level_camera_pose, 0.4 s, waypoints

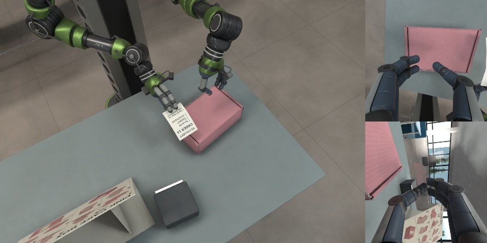R -74 828 510, 56 4 -82, 3 -100 -3, 0, tips 0 -5 144, 12 7 146, -12 7 146. L 76 815 584, 13 99 -8, -78 6 -63, 26, tips 0 22 146, 12 -21 146, -12 -21 146. Base. Camera 1004, -4 87 48, 100 4 0
R482707377556504418503400497000t500500500i500500500m500500500 L519704396513599492422506437026t500500500i500500500m500500500 B500500500

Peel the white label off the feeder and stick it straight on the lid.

R499711389564506423504400496000t500521488i500480489m500481490 L513704380500600500424500435026m500499500 B500501500
